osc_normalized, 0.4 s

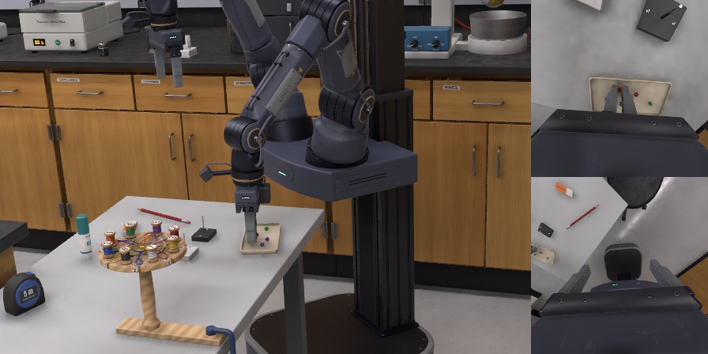R 446 12 1093, 0 0 -100, 0 -100 0, 110. L 436 426 821, 0 0 -100, -50 -86 0, 8. Camera 1132 2030 1552, -39 -86 -33, -90 44 -6

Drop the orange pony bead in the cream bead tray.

[0.000, 0.000, 0.000, 0.000, 0.000, 0.000, -1.00, 0.000, 0.001, -0.004, 0.000, 0.000, 0.000, 0.59]
